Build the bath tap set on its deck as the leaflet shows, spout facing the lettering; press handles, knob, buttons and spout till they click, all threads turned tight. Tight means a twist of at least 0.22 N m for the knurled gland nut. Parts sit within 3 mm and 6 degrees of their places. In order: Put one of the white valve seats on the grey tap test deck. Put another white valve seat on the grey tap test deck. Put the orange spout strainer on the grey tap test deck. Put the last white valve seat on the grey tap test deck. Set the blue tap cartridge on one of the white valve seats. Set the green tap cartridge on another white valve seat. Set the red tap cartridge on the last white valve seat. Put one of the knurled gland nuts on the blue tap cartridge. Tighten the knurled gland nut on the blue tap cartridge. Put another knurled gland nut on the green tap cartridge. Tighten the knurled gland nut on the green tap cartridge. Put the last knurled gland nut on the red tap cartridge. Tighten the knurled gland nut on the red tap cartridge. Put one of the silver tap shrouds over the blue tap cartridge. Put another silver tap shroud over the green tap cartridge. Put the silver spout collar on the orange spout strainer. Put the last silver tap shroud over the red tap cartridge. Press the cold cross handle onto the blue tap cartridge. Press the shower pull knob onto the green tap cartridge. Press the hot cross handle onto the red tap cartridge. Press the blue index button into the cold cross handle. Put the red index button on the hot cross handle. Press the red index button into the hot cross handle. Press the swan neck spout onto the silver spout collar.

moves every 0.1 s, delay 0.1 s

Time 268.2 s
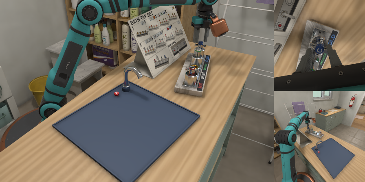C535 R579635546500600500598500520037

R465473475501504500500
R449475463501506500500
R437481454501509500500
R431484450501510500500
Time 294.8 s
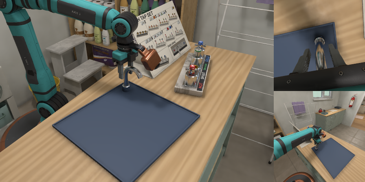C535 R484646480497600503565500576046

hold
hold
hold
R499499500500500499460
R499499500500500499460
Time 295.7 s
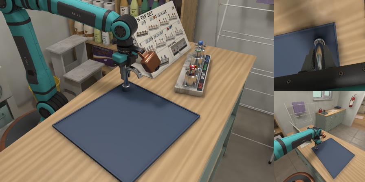C535 R484648480498600503565500576021

R499492500
R499486500
R500478500
R501474500
R506472502499499499500
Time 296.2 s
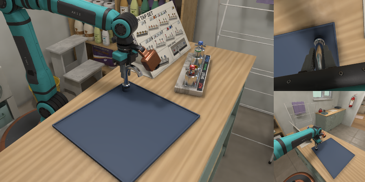C535 R484645480497600503565500576021

R514469505
R530471510500497500500
R545475515500495500500
R558481518500493500500
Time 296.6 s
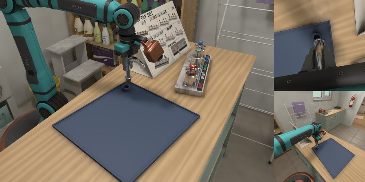C535 R488636481498600502565500576021

R563485521500492499500
R565487521500491499500
R565489522500490498500
R566489522500490499500
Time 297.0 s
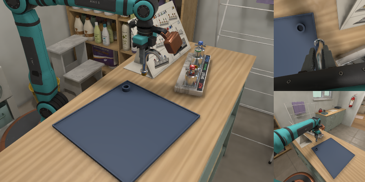C535 R507631486497600501558500582021

R566489522500489498500
R566489522500489499500
R565490522500490498500
R565490522500490499500
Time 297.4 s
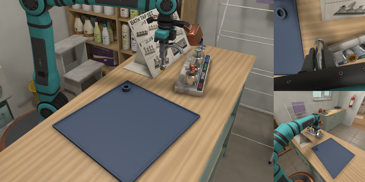C535 R528628493498600501548500588021

R565490521500491499500
R565492521500491499500
R562495520500493499500
R550503517500495499500
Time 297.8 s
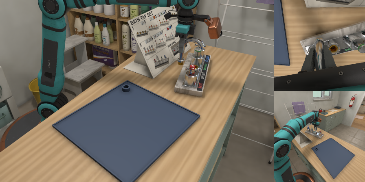C535 R549625499499600500538500592021

R536509513500497499500
R520509507500498499500
hold
hold
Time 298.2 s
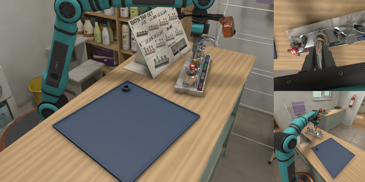C535 R563627504499600500534500594021

hold
hold
R500504500
R500509499
R500513499
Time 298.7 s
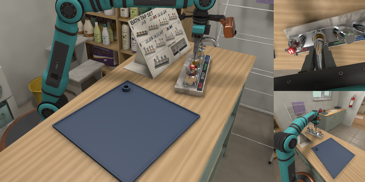C535 R564628504499600500533500594021

R500514499
R499515500500500499500
R499514500
R499510500
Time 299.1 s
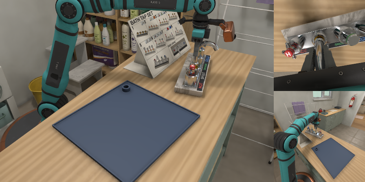C535 R564633504499600500533500594021

hold
hold
hold
R499502500
R499505500
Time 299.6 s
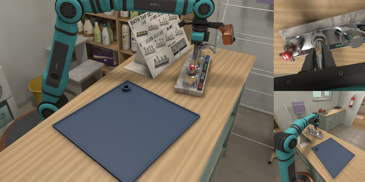C535 R564636504500600500533500594021

R499509500
R500512500
R500512500
hold
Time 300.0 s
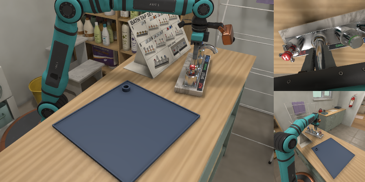C535 R564636504501600500533500594021

hold
R500507500
R500503500
R500499500
R500495500
R500494500
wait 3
R499494500500500501525
hold
hold
